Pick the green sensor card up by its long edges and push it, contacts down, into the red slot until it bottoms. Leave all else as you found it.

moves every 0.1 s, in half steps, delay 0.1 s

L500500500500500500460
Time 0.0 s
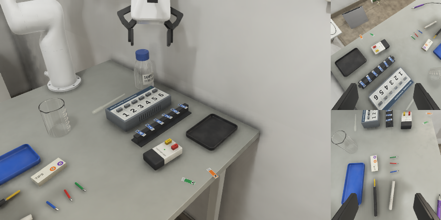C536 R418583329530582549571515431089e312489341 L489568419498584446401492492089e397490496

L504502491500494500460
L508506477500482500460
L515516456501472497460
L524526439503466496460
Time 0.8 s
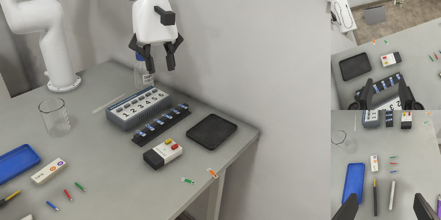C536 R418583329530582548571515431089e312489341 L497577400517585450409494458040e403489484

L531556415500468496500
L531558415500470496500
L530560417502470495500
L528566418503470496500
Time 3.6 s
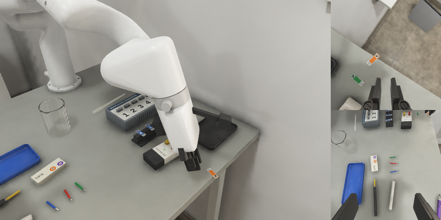C536 R418583329530582548571515431089e312489341 L514616360527595483483488402017e416519423

L505496522497476531500
L503498519497476531500
L505500522498474530500
L506498524498474530500
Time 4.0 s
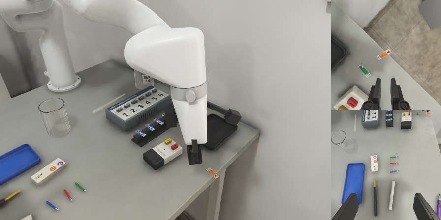C536 R418583329530582548571515431089e312489341 L515615365507599485504484401017e423519425

L506502524497476531500
L505502522497476531500
L504502520498476530500
L504504520497476529500
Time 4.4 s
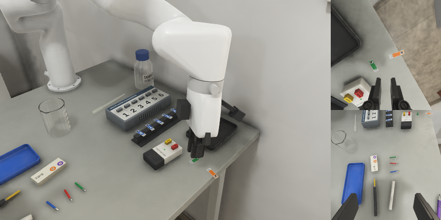C536 R418583329530582548571515431089e312489341 L516615370488598483526486405017e432522427

L503506519496476530500
L505508518497476531500
L506508515498476530500
L503510510497476529500
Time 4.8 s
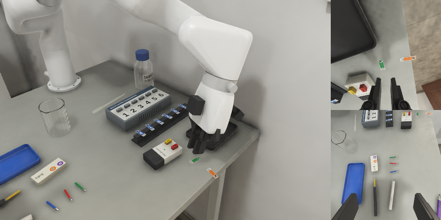C536 R418583329530582548571515431089e312489341 L517617374471593477546493411017e441527430

L502510508497480524500
L502512508497484520500
L501508502498492513500
hold
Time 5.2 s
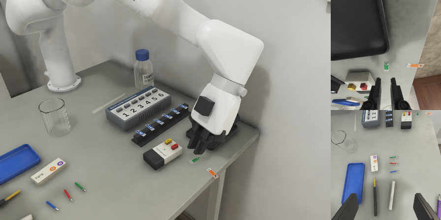C536 R418583329530582548571515431089e312489341 L517619375459587471558500419017e448533433

L499500498500500500500
hold
L501500502
hold
hold
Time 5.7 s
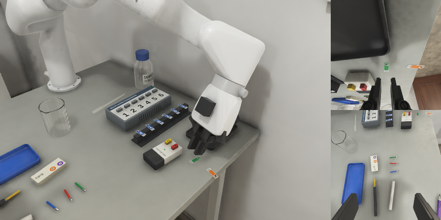C536 R418583329530582548571515431089e312489341 L517619375459586471558500419017e449534434

hold
L499512498
L498524496499502498500
L496528497
L499520498
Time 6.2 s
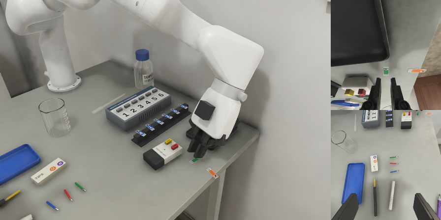C536 R418583329530582548571515431089e312489341 L517622375459586471558500418017e450535433

L502516499
L500514500
L500508500
hold
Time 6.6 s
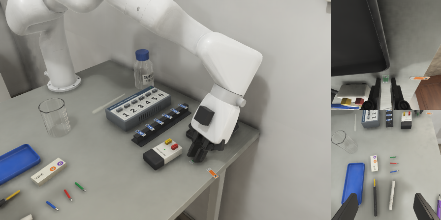C536 R418583329530582548571515431089e312489341 L517625375459587471558499418017e450536433

L498504501500500500496
hold
hold
hold
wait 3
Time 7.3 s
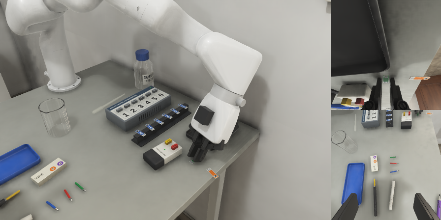C536 R418583329530582548571515431089e312489341 L517625375459587471558500418013e450536433

L500504500500500500496
hold
hold
hold
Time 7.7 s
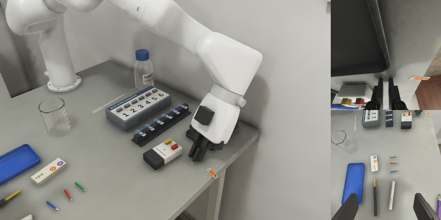C536 R418583329530582548571515431089e312489341 L517625375459587471558500418009e450536433

L499502498
L499500498
L499498498
L500496500
L500492500
L500488500
L498482501500498500500
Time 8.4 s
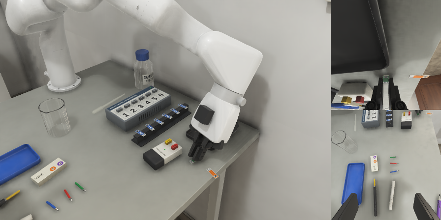C536 R418583329530582548571515431089e312489341 L517624375459587471558500418009e450536433

L496474502
L493464504500498500500
L483460507500496500500
L474462512500494500500e467456498
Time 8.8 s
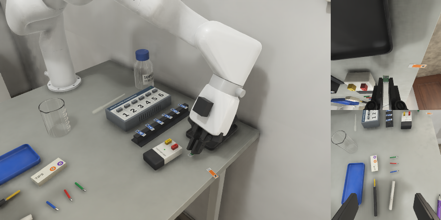C536 R418583329530582549571515431089e312489341 L515617376460587470559499420009e447529434

L467472518
L459486520501494502500
L460498519502494499500
L469508515502496499500
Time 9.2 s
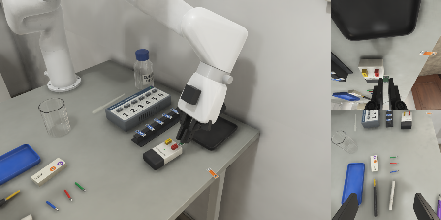C536 R418583329530582549571515431089e312489341 L508613379461586468563500422009e440522434

L480510509500498500500
L491508505
hold
hold
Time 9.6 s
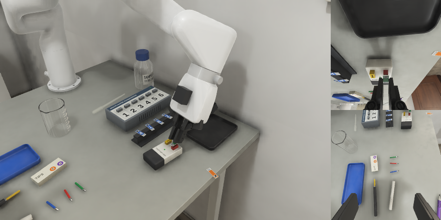C536 R418583329530582549571515431089e312489341 L505615381462587468564499423009e437518435

hold
hold
L500504500
L500508500
L500510500
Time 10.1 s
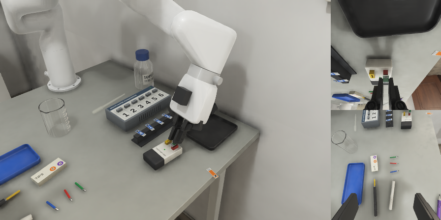C536 R418583329530582548571515431089e312489341 L505615381462587468564500423009e437518434

hold
L501504502
L500502500500498500508
hold
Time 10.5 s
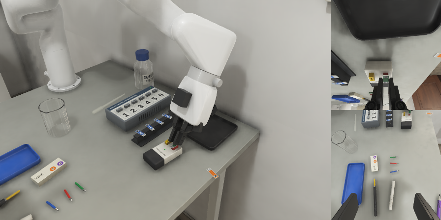C536 R418583329530582548571515431089e312489341 L505616381462587468564500423009e437518434

L500500500500500500500
hold
hold
L506504506497500504500
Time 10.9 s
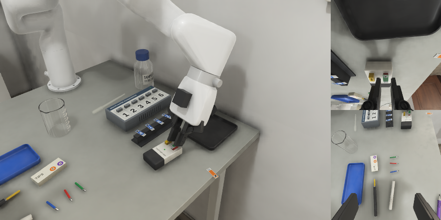C536 R418583329530582548571515431089e312489341 L505617381462587468564500423017e437518434

L511506508493502508500
L509506509495500507500
L503500501
hold
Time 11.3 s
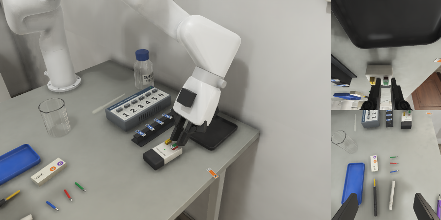C536 R418583329530582548571515431089e312489341 L506617382458584465564500423017e440521435

hold
hold
hold
L500500500500500500483
hold
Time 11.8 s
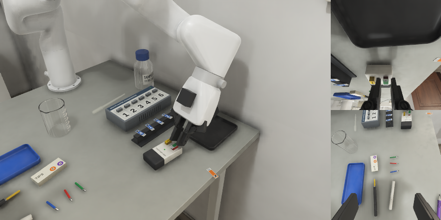C536 R418583329530582548571515431089e312489341 L506618382458584465564500423017e440521435

hold
hold
hold
hold
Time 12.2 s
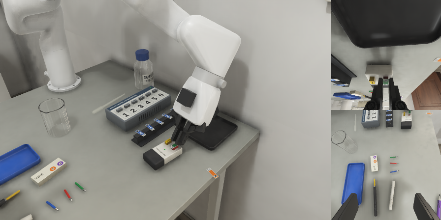C536 R418583329530582548571515431089e312489341 L506618382458584465564500423009e440521435

L499500498502502499500
L499494498502506492500
L500488496507512483500
L500482496509516475500
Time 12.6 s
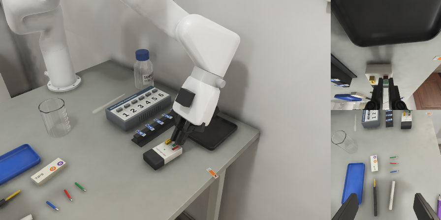C536 R418583329530582548571515431089e312489341 L506616382462587469560498420009e438519434

L498480496510518472500
L498480496508520468500
L498484496508520468500
L498486496508520468500
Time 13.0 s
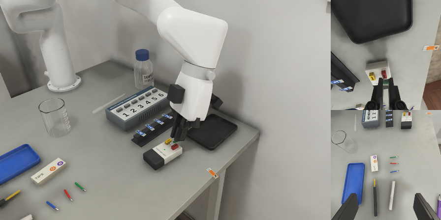C536 R418583329530582549571515431089e312489341 L506613381476594477549491413009e431514434

L498486496508520468500
L496486497505520468500
L496488497505522468500
L497490499505522468500
